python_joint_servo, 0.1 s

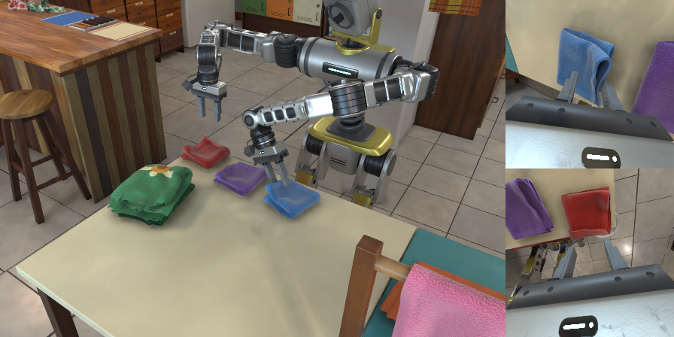R joints 75 90 -68 128 -86 95 35, 308 -358 991, 0 0 -100, 6 -100 0, 52. L joints 96 -16 -116 77 -82 95 81, 372 -35 891, 8 50 -86, -13 -85 -50, 42. Torso joints 414. Base. Camera 1286 509 1659, -68 -48 -56, -58 81 1
right.servo_j([1.301, 1.571, -1.179, 2.234, -1.496, 1.665, 0.610])
right.gripper.move(0.052)
left.servo_j([1.678, -0.278, -2.021, 1.343, -1.431, 1.654, 1.408])
left.gripper.move(0.042)
torso.move(0.414)
base.move(0.000, 0.000, 0.000)

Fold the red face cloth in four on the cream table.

left.servo_j([1.681, -0.278, -1.981, 1.335, -1.425, 1.627, 1.404])
